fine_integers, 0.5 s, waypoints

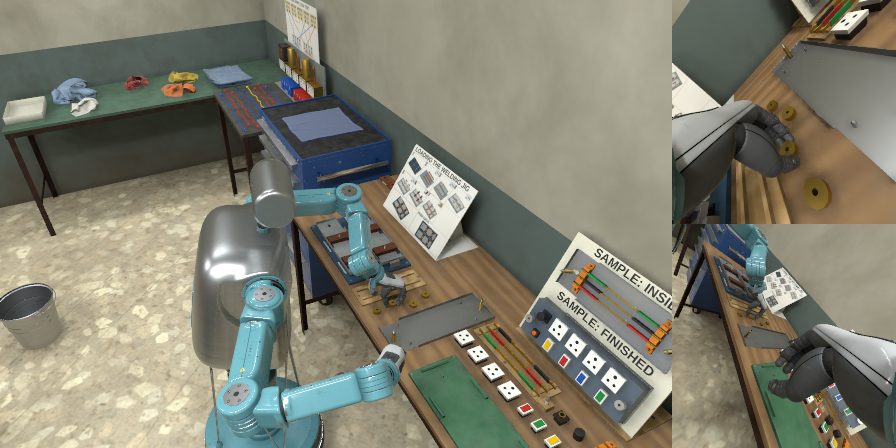R 391 -437 192, 15 21 -97, 55 79 26, 22, tips 15 29 124, 22 65 125, 4 65 125. L 502 -18 15, 0 0 -100, -98 -22 0, 19, tips 15 -29 124, 24 -62 125, 7 -64 125. Base. Camera 173 -1203 1198, 10 81 -57, 99 -15 -4
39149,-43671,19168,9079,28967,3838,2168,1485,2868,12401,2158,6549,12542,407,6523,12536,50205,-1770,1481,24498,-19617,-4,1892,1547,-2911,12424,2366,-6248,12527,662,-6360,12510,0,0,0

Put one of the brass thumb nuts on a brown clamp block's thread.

39138,-43672,19171,9079,28966,3837,2208,1469,2874,12403,2155,6555,12541,404,6541,12543,50225,-636,5544,24957,-19025,19,324,1820,-5622,11377,2173,-4838,12019,533,-5079,11939,5,8,-1
